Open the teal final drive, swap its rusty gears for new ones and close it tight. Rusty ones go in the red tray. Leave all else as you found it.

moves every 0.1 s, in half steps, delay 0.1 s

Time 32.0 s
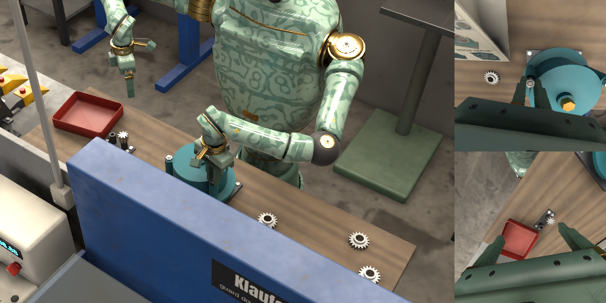C545 R425797623500600500532500405110e411746694 L492813538500600500423500564016e564770529

L501498502500394500500e502474492
L501498502498394501500
L501498502498394501500
L501498502498394501500
L501498502498394501500
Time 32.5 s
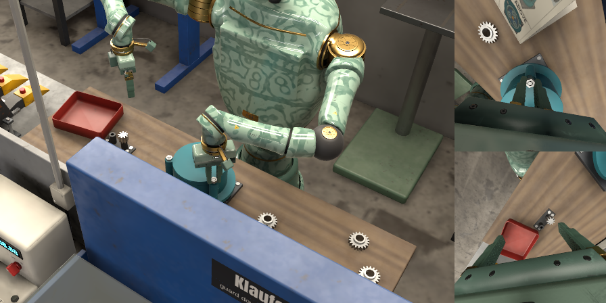C545 R425797623500600500532500405110e411746694 L492813538500600500405500469016e565762527

L501498502500394500500e499476498
L501498502500394500500
L501498502498394501500
L501498502498394501500
L501498502498394501500
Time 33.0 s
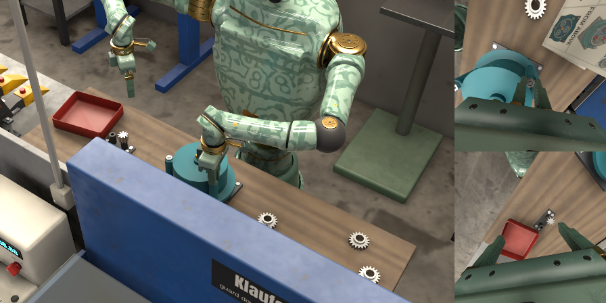C545 R425797623500600500532500405110e411746694 L493813538500600500475500403016e565755526

L501498502498394501500
L501498502498394501500
L501498502497394499500
L501498502497394499500e492476503
L501498502497394499500
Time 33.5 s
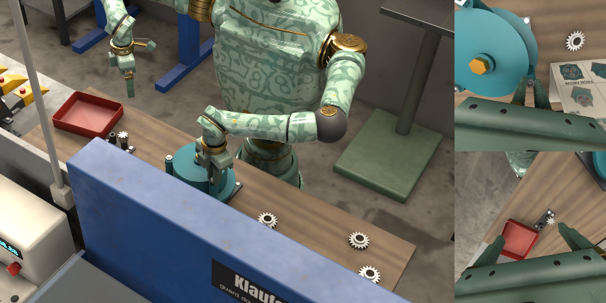C545 R425797623500600500532500405110e411746694 L492813538500600500569500427016e564746526

L501498502498394501500
L501498502498394501500
L501498502498394501500
L501498502500394500500
L503498501499402498510
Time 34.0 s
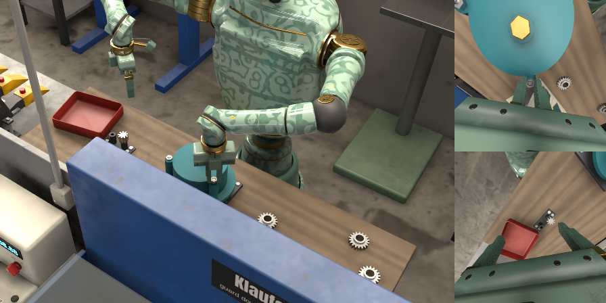C545 R425797623500600500532500405110e411746694 L492813538500600500598500519016e563738527

L503498501499440498500
L503498501500480500500
L500498500
L500498500500508500500
L500498500500544500500
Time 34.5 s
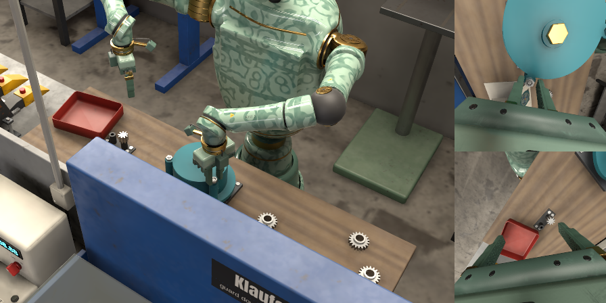C545 R425797623500600500532500405110e411746694 L493813538500600500579500562026e561734529

L500500500500584500500
L501500502500604500500
L501500502500606500500
L500500500502606499500
L502500499502606499500
